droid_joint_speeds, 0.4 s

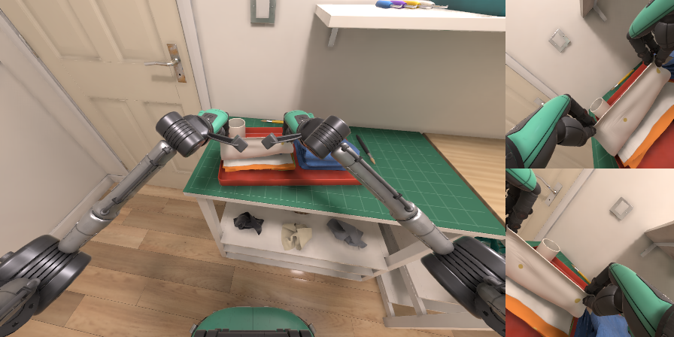R joints 47 33 -39 117 8 -73 42, 601 -108 136, 44 0 -90, 89 12 44, 0, tips 14 42 124, 22 50 126, 5 48 125, -13 47 122, -28 49 109. L joints 47 31 -39 119 11 -74 35, 589 89 145, 43 0 -90, -88 22 -42, 0, tips 15 -45 123, 22 -52 126, 5 -49 125, -13 -47 122, -27 -49 109. Torso joints 191. Base. Head 0 36. Camera 170 0 456, 68 0 -73, 0 -100 0

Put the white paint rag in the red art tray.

[-0.08, 0.05, 0.02, 0.08, 0.03, -0.03, 0.02, 1.00, 0.000, 0.000, 0.000, 0.000, 0.000, 0.000, 0.000, 0.000, 0.000, 0.000, 0.000, 0.000, 0.000, 0.000, 0.000, -0.03, 0.03, -0.05, 0.06, 0.01, -0.06, 0.06, 1.00, 0.000, 0.000, 0.000, 0.000, 0.000, 0.000, 0.000, 0.000, 0.000, 0.000, 0.000, 0.000, 0.000, 0.000, 0.000, 0.000, 0.000, 0.000, 0.000, 0.00, 0.00]
